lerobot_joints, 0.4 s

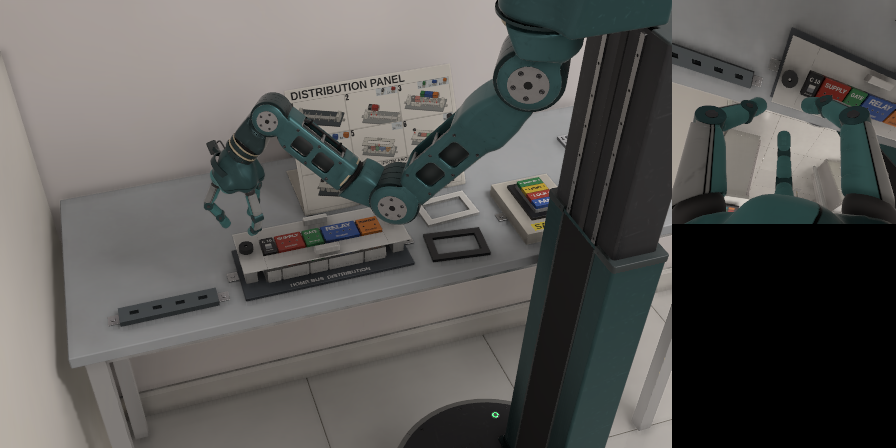R joints 33 30 97 15 -88 162, 511 -248 167, 0 0 -100, -98 18 0, 48, tips 0 -32 152, 28 16 152, -28 16 152. Torso joints 766. Base. Camera 658 971 1159, -20 -74 -64, -96 28 -2
{"j1.pos": 33.1, "j2.pos": 29.6, "j3.pos": 96.6, "j4.pos": 14.6, "j5.pos": -88.5, "j6.pos": 161.8, "grip.pos": 32, "thumb_x.pos": 0.0, "thumb_y.pos": -32.1, "thumb_z.pos": 152.1, "index_x.pos": 27.8, "index_y.pos": 16.1, "index_z.pos": 151.9, "middle_x.pos": -28.2, "middle_y.pos": 16.3, "middle_z.pos": 152.1, "t1.pos": 766.1, "forward.pos": 0.0, "left.pos": 0.0, "turn_left.pos": 0.0}

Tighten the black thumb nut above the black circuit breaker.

{"j1.pos": 32.9, "j2.pos": 30.7, "j3.pos": 98.6, "j4.pos": 16.4, "j5.pos": -92.1, "j6.pos": 160.3, "grip.pos": 33, "thumb_x.pos": 0.0, "thumb_y.pos": -32.9, "thumb_z.pos": 152.1, "index_x.pos": 28.2, "index_y.pos": 16.7, "index_z.pos": 151.9, "middle_x.pos": -27.9, "middle_y.pos": 16.0, "middle_z.pos": 152.6, "t1.pos": 766.0, "forward.pos": 0.1, "left.pos": 0.0, "turn_left.pos": 0.0}
